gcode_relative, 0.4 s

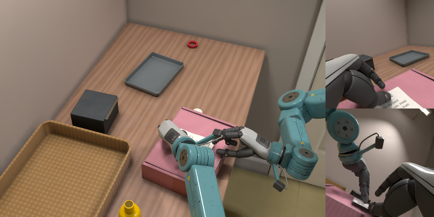R 554 35 98, 85 17 -50, 52 -12 85, 7, tips 15 31 124, 15 63 125, 7 43 74. L 681 34 85, 9 -62 -78, -94 19 -27, 3, tips 16 -34 125, 16 -60 125, 6 -44 75. Base. Camera 392 783 960, 29 -66 -69, -91 -42 1

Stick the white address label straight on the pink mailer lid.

T1 G91 G1 X5.6 Y-22.6 Z24.1 A0.0 B0.0 C0.0 S38.7
T1 M100 (thumb) 0.0 -17.7 0.1
T1 M100 (index) 0.1 18.1 0.0
T2 G91 G1 X-25.9 Y-2.6 Z18.3 A0.0 B0.0 C0.0 S14.8
